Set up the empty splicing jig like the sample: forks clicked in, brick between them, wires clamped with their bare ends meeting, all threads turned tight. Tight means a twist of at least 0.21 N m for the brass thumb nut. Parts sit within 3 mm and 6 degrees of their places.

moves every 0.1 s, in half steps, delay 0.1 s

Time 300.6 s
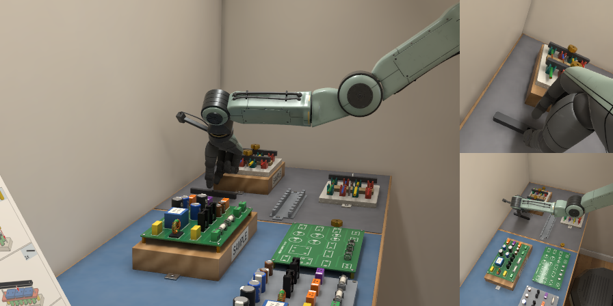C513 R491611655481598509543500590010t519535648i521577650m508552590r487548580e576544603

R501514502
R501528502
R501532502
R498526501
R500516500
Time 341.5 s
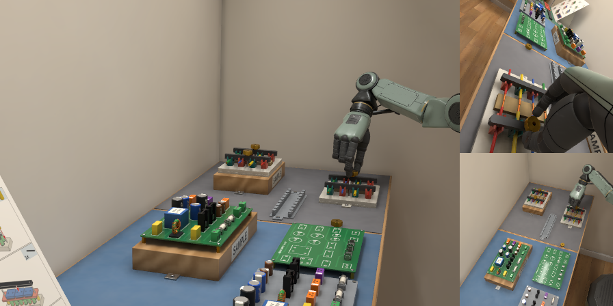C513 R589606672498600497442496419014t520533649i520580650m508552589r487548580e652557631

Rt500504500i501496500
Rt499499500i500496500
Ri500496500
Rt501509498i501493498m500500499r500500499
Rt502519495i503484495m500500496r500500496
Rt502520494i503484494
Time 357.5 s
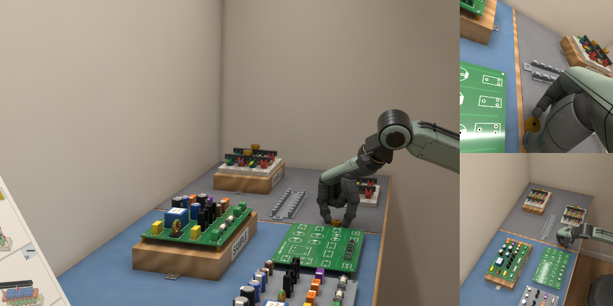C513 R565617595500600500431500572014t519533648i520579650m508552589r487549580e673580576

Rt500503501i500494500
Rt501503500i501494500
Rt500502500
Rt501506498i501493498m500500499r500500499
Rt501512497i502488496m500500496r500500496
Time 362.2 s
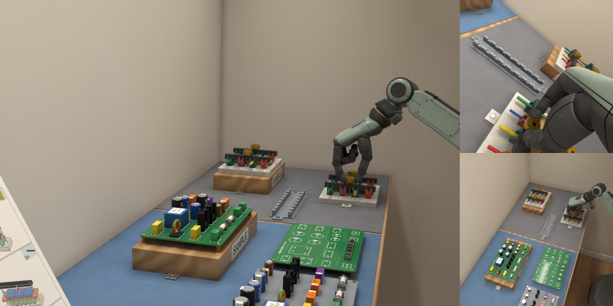C513 R583605650501600500407501538010t519535649i521575650m508554576r487551568e673579591

R500502500500568500500
R501502502500568500500
R501502502502566499500t504516496r500501500
R500502500503544500500
R500502500503516500500
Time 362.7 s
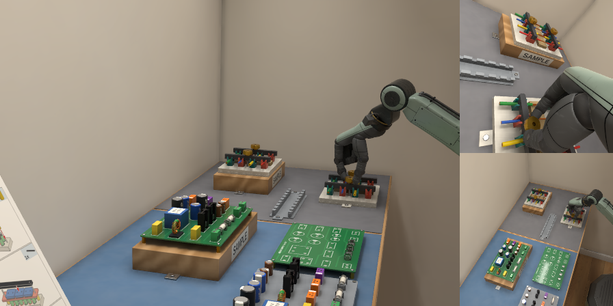C513 R583605650501600499441501581010t519535649i521574650m508554576r487551568e672579587

hold
R500502500499500498500
hold
hold
R502500499500494500500t502514497i502488497
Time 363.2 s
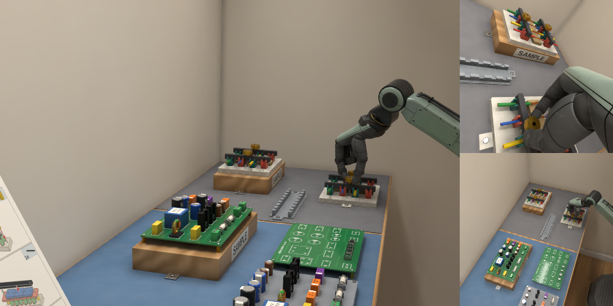C513 R583605650501600500444501583010t520535649i521575650m508554576r487552568e672579587

R503498497500488500500t501506499i501495499
R503498495500486500500t500499500i500499500
R503500495500488500500i500499500
R506500492500488500500t499498500i500499499
R512500492500486500500t499498500i500499499
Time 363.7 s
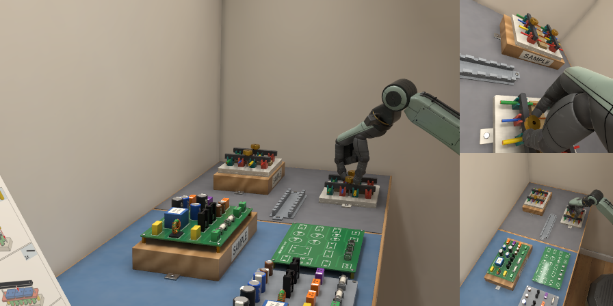C513 R584605650501600500436500577012t520535649i520579651m508554576r487552568e673580587

R528502499500486500500t499497500i500498499
R544502504500488500500t500494500i500500499m500500502r500499502
R545502487498488501500t500496500i501497498m500499507r500498506
R531500465498486501500m500498509
R503500455500486500500m500499509r500499507
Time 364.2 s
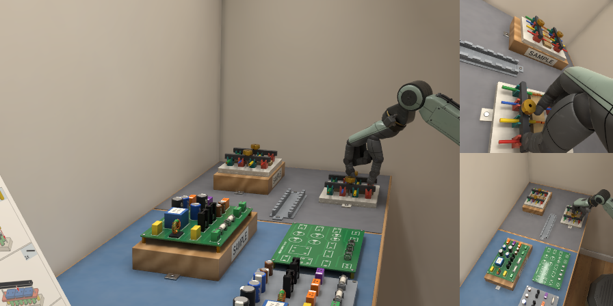C513 R593605647500600500427500568021t520530649i519586650m508553582r487550572e682581582

R472500456500486500500i501494499m500500503r500499506
R449500475498484501500m500500503r500499505
R448502508499484498500i499504501m500500503r500499503
R469502538499486498500i499506501
R496500554498488501500i499507502r500500501
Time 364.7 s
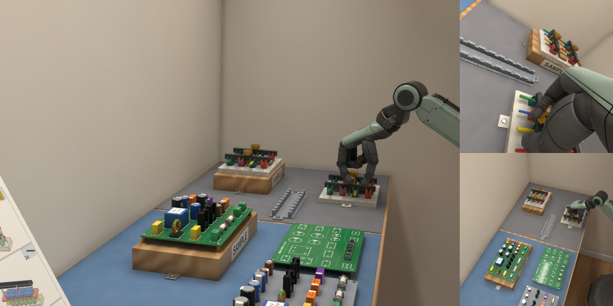C513 R584605644500600500418500558016t520530649i521578648m508552588r487548579e676580586

R526500549500488500500i498507502
R546500532500488500500
R548500501500488500500
R537500473500488500500
R510500457500486500500i500497499
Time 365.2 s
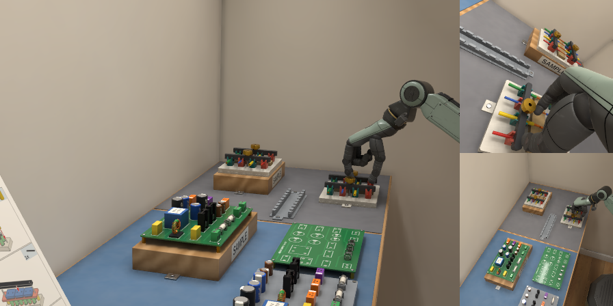C513 R593605650500600500413500549021t520530649i519587651m508552589r487549579e679580586

R483500454500486500500i500496499
R456500462498484501500i501496499
R443502489500484500500i499504501
R456502525500484500500i499507501
R481502554500486500500i498507502
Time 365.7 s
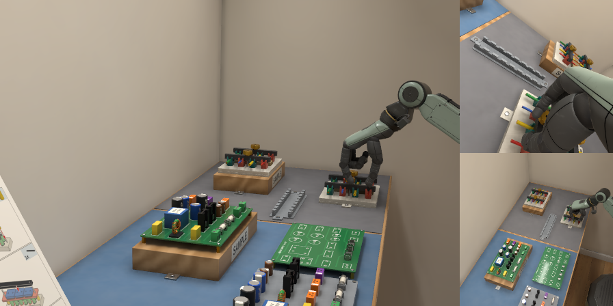C513 R585605645500600501407500536018t520530649i520581650m508552589r487549579e676580587

R513500555498488501500i499503501
R537498539498488501500i499500500
R543496510500488500500i500498499
R540498481502488499500i500496499
R520502462500486500500
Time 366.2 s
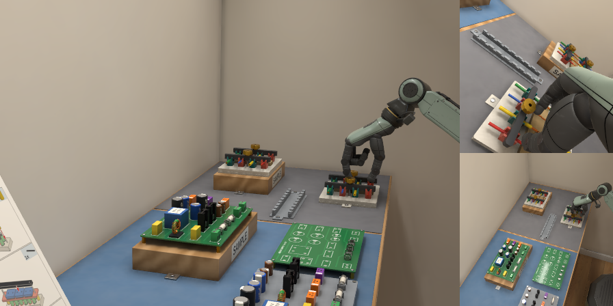C513 R592605652500600500404500526021t520530649i519588651m508552589r487549580e676579591

R497502447499486498500i501492499
R467502450499484498500i501495499
R448502474500484500500i499503501
R451504514499484498500i499505501
R470502548499486498500i499505501
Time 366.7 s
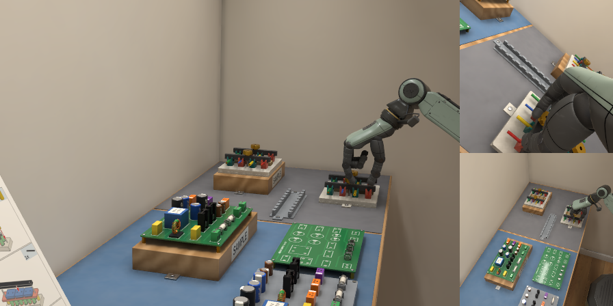C513 R586605645500600500401500512017t520530649i520579650m508552589r487549580e674579591

R502500557498488501500
R526500549498488501500i499501500
R542498521500488500500
R544498493503488500500
R529502467500488500500i501495499
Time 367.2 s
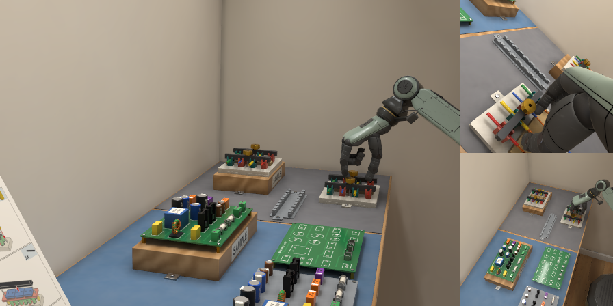C513 R591605655500600500400500502021t520530649i519587651m508552589r487549580e672578597

R509502447499486498500i501494499
R481502445499484498500i500498500
R455502467499484498500i499504501
R450504504499484498500i499506501
R459502538500486500500i499507502
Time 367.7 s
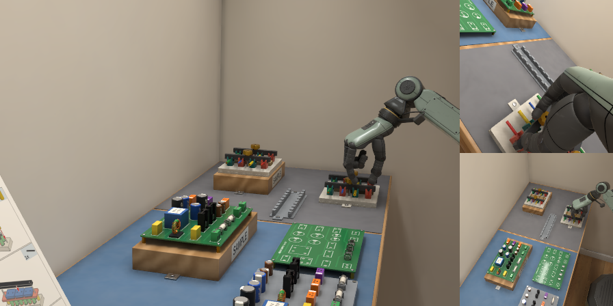C513 R589605646500600500401500489016t520530649i521578649m508552589r487549580e673579594

R486500554500488500500i499506501
R515500553500488500500i499502500
R535500528500488500500
R545500503500488500500i500497500
R534500475500488500500i500496500
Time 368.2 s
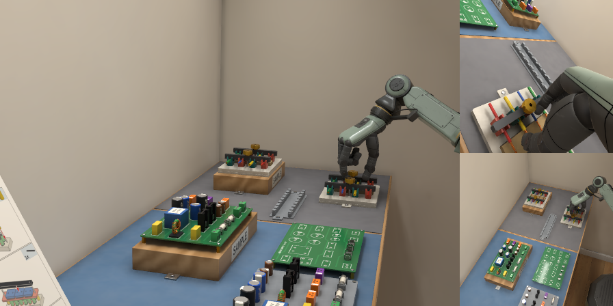C513 R591605657500600500403500476023t520530649i519590651m508552589r487549580e669576604

R519502452499486498500i501492499
R494504439499484498500i501494499
R466502452499484498500i499503500
R448502489499484498500i499506501
R450502528500486500500i499506501
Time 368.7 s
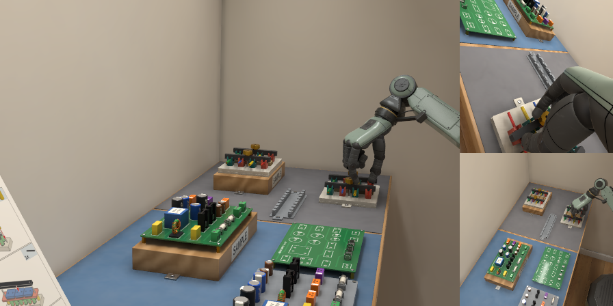C513 R589605647500600500406500465017t520530649i520579649m508552589r487549580e670577600

R475500551500488500500
R502500554500488500500
R526498536500488500500
R543500513500488500500i500497500
R541500486500488500500i500495500
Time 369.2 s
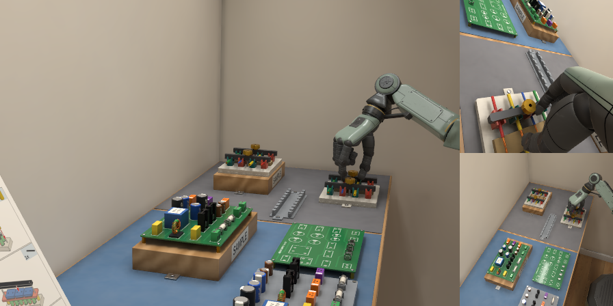C513 R588605658500600500411500454021t520530649i519588651m508552589r487549580e663572611

R531502460500486500500i501493499
R508502440499484498500i501496499
R477502449500484497500i499503500
R452502478500484497500i499506501
R448502513499486498500i499505501
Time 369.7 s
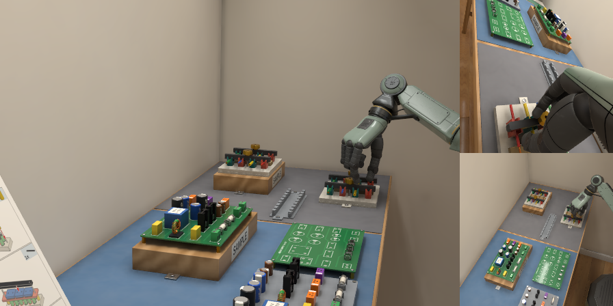C513 R588606649500600500418500442016t520530649i521577649m508552589r487549580e663573608

R463500543500488500500i498507501
R485498558501490502500i498505501
R515500545500488500500i499499500
R538500525501488502500
R543500497501488502500i500495499
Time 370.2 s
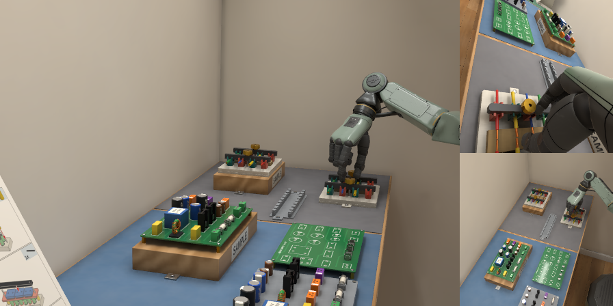C513 R587606659500600500426500433022t520530649i519588651m508552589r487549580e658567617

R539500471500488500500i500494499
R529502451497484497500i501488498
R520502435496478495500i502486498
R510502430496474495500i502486498
R502502429495472494500i502489498
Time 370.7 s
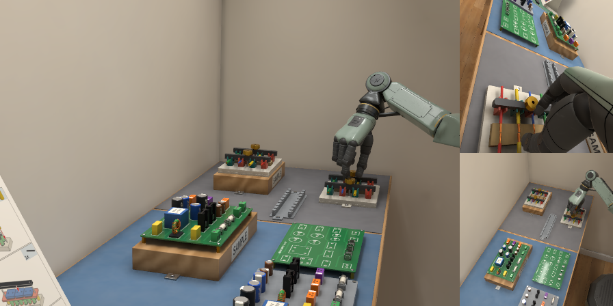C513 R586605658497600503429500429018t520529649i520581650m508552589r487549580e658569615

R514490488501502502500t500499500i501496499 B500500500
R526488496i500503500
Ri500502500
Ri499504500
Ri499505501
